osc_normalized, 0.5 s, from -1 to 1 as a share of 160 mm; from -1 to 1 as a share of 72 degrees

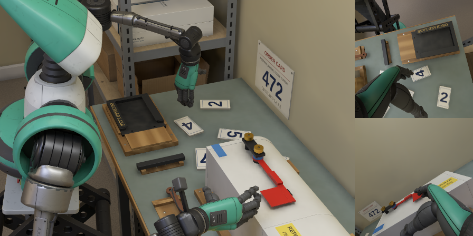R 435 -255 250, 33 90 -28, 94 -32 10, 96, tips 15 -12 123, 21 106 124, 4 106 125, -13 107 122, -28 104 102. L 458 375 173, 50 48 -72, 62 38 68, 96, tips 15 12 123, 21 -106 124, 4 -106 125, -13 -107 122, -28 -104 102. Base. Camera 154 -1291 1157, 12 83 -55, 99 -15 -1

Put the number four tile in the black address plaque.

[0.000, 0.000, 0.000, 0.000, 0.000, 0.000, -1.00, 0.000, 0.000, 0.000, 0.000, 0.000, 0.000, 0.000, 0.000, 0.000, 0.000, 0.000, 0.000, 0.000, 0.000, 0.000, -0.110, 0.135, -0.099, -0.103, 0.080, -0.141, -1.00, 0.000, 0.000, 0.000, 0.000, 0.000, 0.000, 0.000, 0.000, 0.000, 0.000, 0.000, 0.000, 0.000, 0.000, 0.000, 0.000, 0.000, 0.000]
